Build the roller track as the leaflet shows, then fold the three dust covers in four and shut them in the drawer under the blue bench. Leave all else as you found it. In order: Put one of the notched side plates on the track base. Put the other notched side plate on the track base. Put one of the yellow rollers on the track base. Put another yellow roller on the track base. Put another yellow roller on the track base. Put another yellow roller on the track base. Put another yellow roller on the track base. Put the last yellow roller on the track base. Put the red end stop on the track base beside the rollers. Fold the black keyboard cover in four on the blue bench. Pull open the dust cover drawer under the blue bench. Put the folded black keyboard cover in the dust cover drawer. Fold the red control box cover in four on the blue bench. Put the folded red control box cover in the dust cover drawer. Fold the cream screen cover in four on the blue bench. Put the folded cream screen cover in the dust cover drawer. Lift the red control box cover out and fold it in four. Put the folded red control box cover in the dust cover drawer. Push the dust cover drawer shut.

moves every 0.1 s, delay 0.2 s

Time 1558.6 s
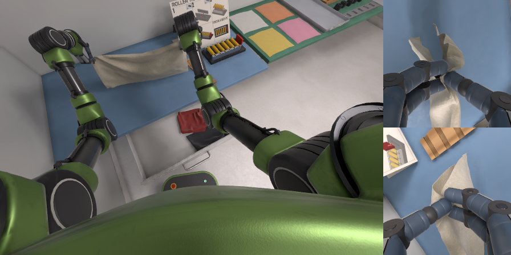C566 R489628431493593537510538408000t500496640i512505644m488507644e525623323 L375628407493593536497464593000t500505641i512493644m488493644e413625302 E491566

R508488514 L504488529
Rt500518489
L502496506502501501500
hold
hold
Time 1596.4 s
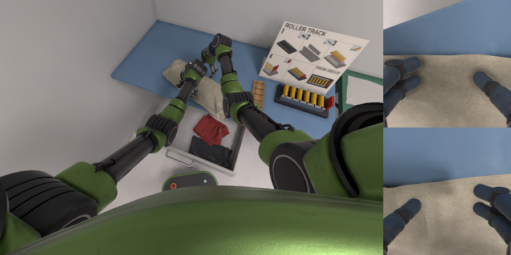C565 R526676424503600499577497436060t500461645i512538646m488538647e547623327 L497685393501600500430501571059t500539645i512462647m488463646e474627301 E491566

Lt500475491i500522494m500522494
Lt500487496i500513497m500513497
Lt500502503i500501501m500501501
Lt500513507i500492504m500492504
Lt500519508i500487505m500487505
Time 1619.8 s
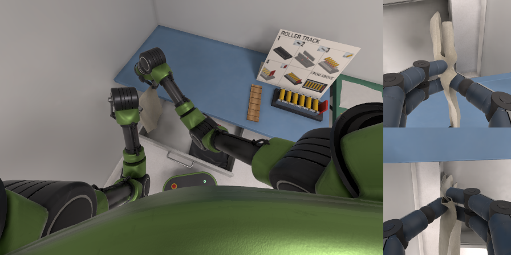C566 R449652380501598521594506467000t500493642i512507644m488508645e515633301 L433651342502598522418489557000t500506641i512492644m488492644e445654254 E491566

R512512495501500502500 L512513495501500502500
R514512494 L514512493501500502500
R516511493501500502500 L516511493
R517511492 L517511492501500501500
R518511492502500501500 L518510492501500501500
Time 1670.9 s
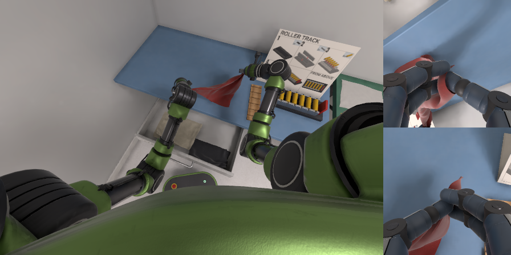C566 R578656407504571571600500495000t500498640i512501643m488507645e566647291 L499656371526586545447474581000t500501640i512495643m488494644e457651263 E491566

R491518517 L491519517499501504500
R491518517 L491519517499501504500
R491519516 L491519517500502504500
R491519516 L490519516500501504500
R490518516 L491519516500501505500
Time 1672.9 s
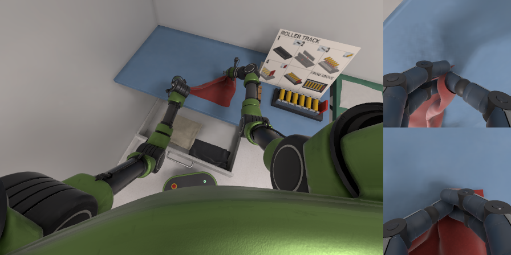C566 R565687436504571571600500495000t500498640i512501643m488507645e564637310 L486687399510592537461470587000t500501640i512495643m488494644e458644280 E491566

R498501501
hold
hold
hold
hold
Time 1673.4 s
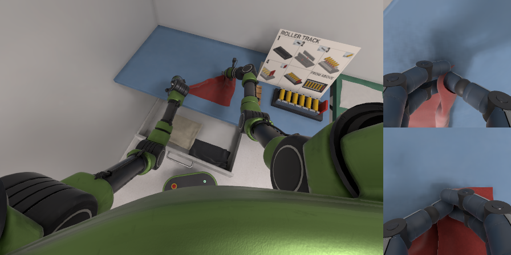C566 R564689438504570571600500495000t500498640i512501643m488507645e564634313 L485690401509593536462470588000t500501640i512495643m488494644e458643283 E491566

Rt500512494i500492496m500486494
Rt500498501i500504501m500498499
Rt500488505i500512504m500506502
Rt500486505i500512503m500508502
Rt500486504m500508501
Rt500495501m500504500
Rm500501500
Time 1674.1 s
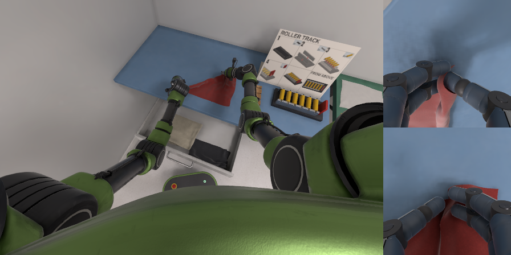C566 R564689438504570571600500495008t500487645i512512646m488512647e564634313 L485690401509593536462470588000t500501640i512495643m488494644e458643283 E491566

Rt500499500i500503500m500502500
hold
R499498499t500496500i500504500m500504500
hold
hold
hold
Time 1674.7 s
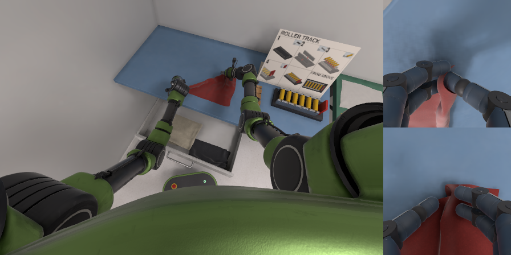C566 R564689438504570571600500495020t500481646i512518646m488518646e564634313 L485690401509593536462470588000t500501640i512495643m488494644e458643283 E491566

R499498499t500497500i500503500m500503500
Ri500503500
hold
hold
R500498499
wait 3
R499493496498501500500i500501500m500501500
R500488494497501501500t500499500
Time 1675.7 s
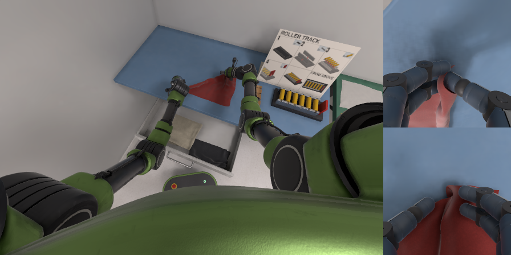C566 R564689438504570571600500495028t500477646i512522647m488522647e564634314 L485690401509593536462470588000t500501640i512495643m488494644e458643283 E491566

R500484493497501501500i500501500m500501500
R501482492497501501500i500501500m500501500
R501482492496501501500
R501482491496501501500t500499500i500501500m500501500
R501483490496501501500
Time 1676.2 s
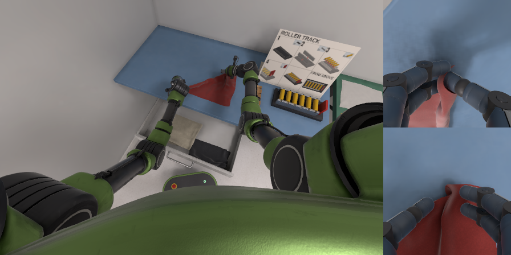C566 R565685436504573568600501494030t500476646i512523647m488523647e564635312 L485690401509593536462470588000t500501640i512495643m488494644e458643283 E491566

R500484487496502501500
R499486481493503502500
R497488474489504502500
R495491467486504503500
R494494461484505503500
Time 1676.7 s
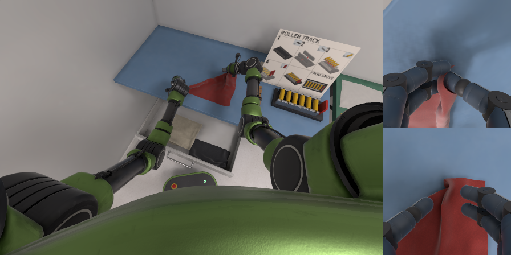C566 R565679431504578563600502491031t500475646i512524647m488523647e564637310 L485690401509593536462470588000t500501640i512495643m488494644e458643283 E491566

R493496458483505503500
R493496456482505503500
R493496456482505503500
R493497455482505503500
R493497456483506503500
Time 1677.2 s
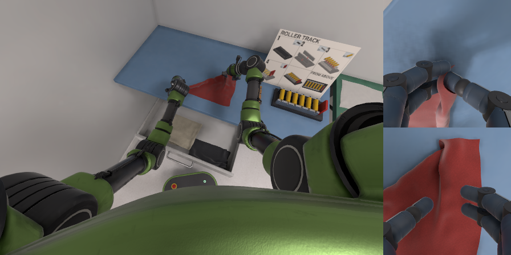C566 R563677416504589545599504484031t500475646i512524647m488524647e562640304 L485690401509593536462470588000t500501640i512495643m488494644e458643283 E491566

R493498456483506503500
R493499459483505503500
R493501462484505503500
R494504468487504502500
R494507472489504501500
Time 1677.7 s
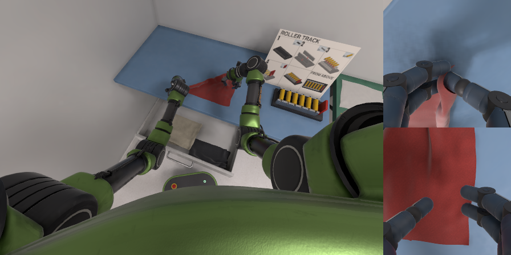C566 R560677399502597523597504476031t500475646i512524647m488524647e561644299 L485690401509593536462470588000t500501640i512495643m488494644e458643283 E491566

R494509476491503500500
R494511478492503499500
R494512479492503499500
R494512480492503499500t500501500i500499500m500499500
R494512480492503500500
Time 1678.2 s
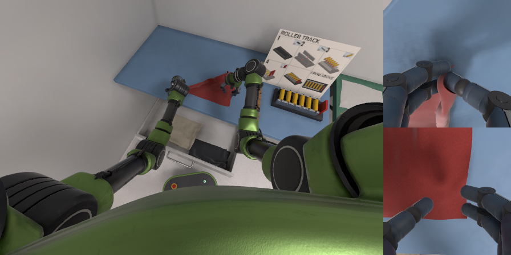C566 R558681389502600509596501471031t500475646i512524647m488524647e560646296 L485690401509593536462470588000t500501640i512495643m488494644e458643283 E491566

R494511481493503500500
R496508486495502500500
hold
hold
hold
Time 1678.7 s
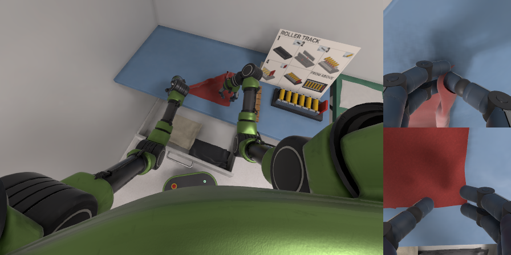C566 R556685382502600500595498468030t500476646i512523647m488523647e559647293 L485690401509593536462470588000t500501640i512495643m488494644e459643284 E491566

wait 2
R498503498i500501500m500501500
R497508497t500499500
R496512496
R496514496
R497513497
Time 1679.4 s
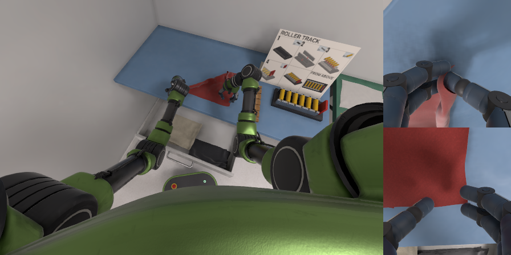C566 R556686381502600499595497468030t500476646i512523647m488523647e558647292 L485690401509593536462470588000t500501640i512495643m488494644e459643284 E491566

R497511497
R498509498
R499506498
R499505499
R499504499
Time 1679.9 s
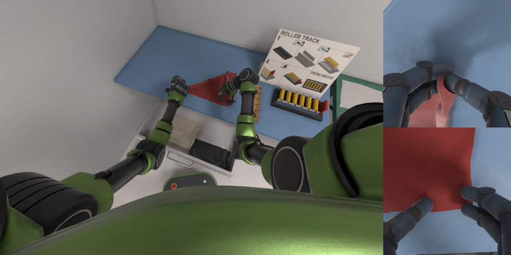C566 R555691380502600499595497468031t500475646i512524647m488524647e558648290 L485690401509593536462470588000t500501640i512495643m488494644e459643284 E491566

R499503499
hold
hold
R500502499499500499500t500501500i500499500m500499500
Rt500505499i500496499m500495499
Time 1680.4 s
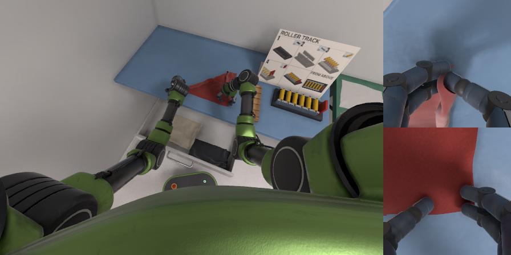C566 R555693381502600500595498468031t500476645i512524647m488524647e558648290 L485690401509593536462470588000t500501640i512495643m488494644e459643284 E491566

Rt500514496i500489497m500489497
Rt500522491i500483494m500483494
Rt500525488i500479492m500479492
Rt500515493i500486495m500486495
Rt500487508i500508505m500508505
Rt500484509i500511506m500511506
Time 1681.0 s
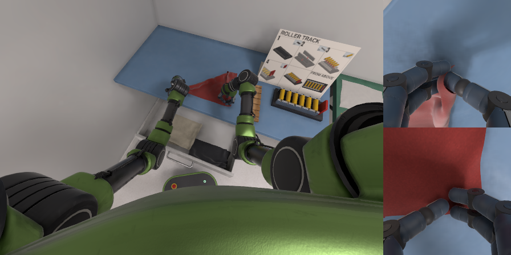C566 R555694380503600499595497468000t500497637i512507641m488507641e558648290 L485690401509593536462470588000t500501640i512495643m488494644e459643284 E491566

Rt500490506i500506504m500506504
R499499499500500499500t500497503i500501502
Rt500504499i500496499m500497499
Rt500512495i500490496m500490496
Rt500514493i500488495m500488495
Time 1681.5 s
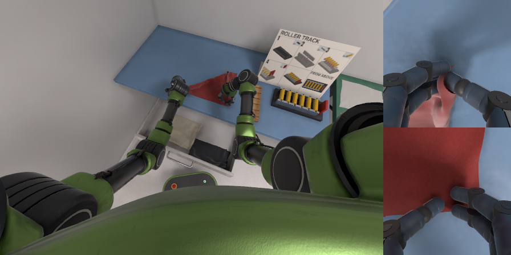C566 R555693381503600499595497468007t500488644i512512646m488512646e558648291 L485690401509593536462470588000t500501640i512495643m488494644e459643284 E491566

Rt500508497i500493498m500493498
Rt500505498i500495499m500495499
Rt500491504i500506503m500507503
Rt500499502i500500501m500500501
Rt500496503i500501502m500502502
R500499499t500500503i500498502m500499502
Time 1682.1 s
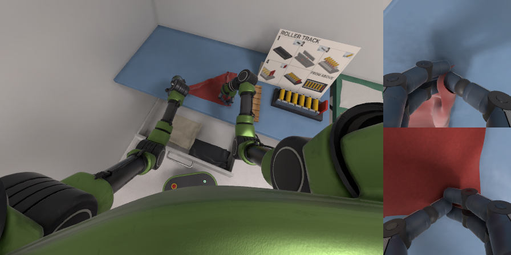C566 R555693380504600499595496468000t500496642i512505644m488505644e558648290 L485690401509593536462470588000t500501640i512495643m488494644e459643284 E491566

Rt500500502i500498501m500498501
Rt500502502i500496501m500497501
Rt500504501i500495500m500495500
Rt500504500m500495500
Rt500510495i500490496m500491496
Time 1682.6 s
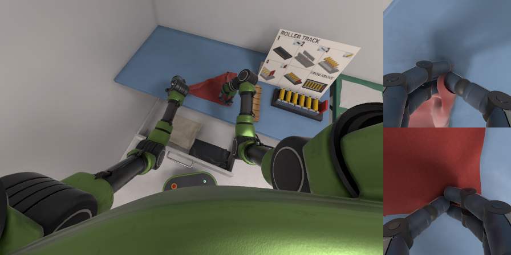C566 R555693381504600499595496468000t500494645i512505647m488505647e558648291 L485690401509593536462470588000t500501640i512495643m488494644e459643284 E491566

Rt500521487i500481490m500482491
Rt500530479i500473484m500475485
Ri500475485
hold
Rt500522484i500482488
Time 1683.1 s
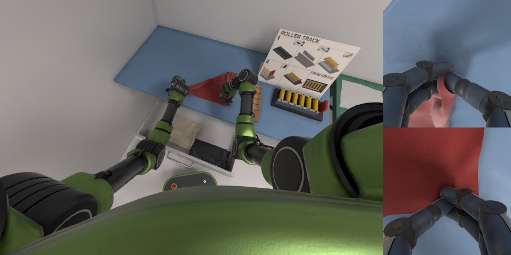C566 R555693381504600499595496468000t500500643i512500646m488501646e558648291 L485690401509593536462470588000t500501640i512495643m488494644e459643284 E491566

R499498499i500483489
Rm500482489
Rt500521485
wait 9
R499496499
R499493499
R499492499t500513491i500490494m500489493
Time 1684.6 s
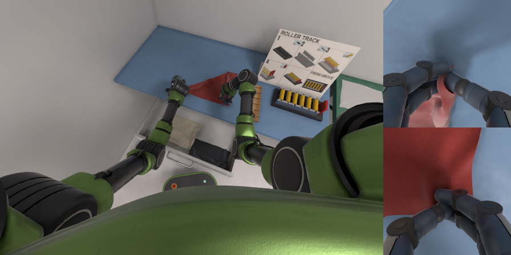C566 R555693381504600499595496468000t500504642i512495644m488498644e558648290 L485690401509593536462470588000t500501640i512495643m488494644e459643284 E491566

R499492499t500500499i500501500m500499499
Rt500484504i500516503m500514502
R498496500t500490503i500511503m500508502
Rt500483504i500517503m500515502
R498498500t500487504i500511503m500509502
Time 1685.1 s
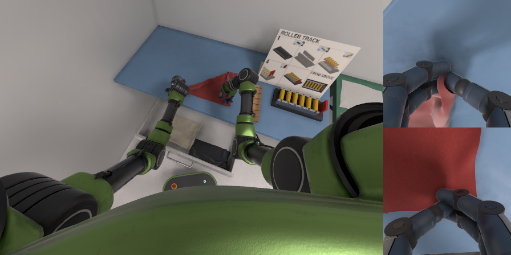C566 R555691380504600499595496468000t500501642i512498644m488500644e558648291 L485690401509593536462470588000t500501640i512495643m488494644e459643284 E491566

R498498500t500479505i500519504m500517503
Rt500484505i500514504m500511503
R498498499t500478505i500522504m500516503
R498498499t500493501i500507501m500505501
R497498499t500491500i500510500m500509500
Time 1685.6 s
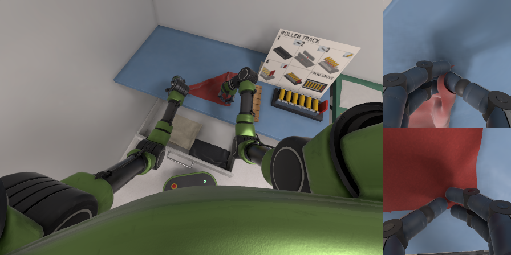C566 R554691381504600499595496468008t500487644i512511646m488513646e557648291 L485690401509593536462470588000t500501640i512495643m488494644e459643284 E491566

Rt500496500i500504500m500505500
R498498500t500493500i500507500m500508500
R498498500t500496500i500504500m500504500
R498498500t500494500i500506500m500506500
R498498500
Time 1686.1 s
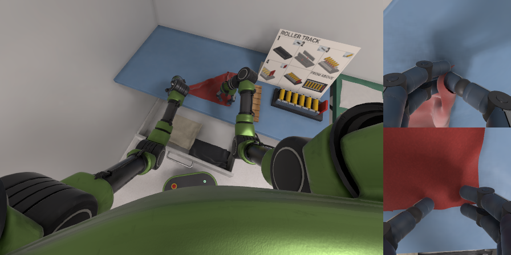C566 R553690381504600499595496468031t500475645i512523647m488523647e557648291 L485690401509593536462470588000t500501640i512495643m488494644e459643284 E491566

R498498500t500495500i500506500m500506500
R498498500i500504500m500504500
R498498499
hold
hold
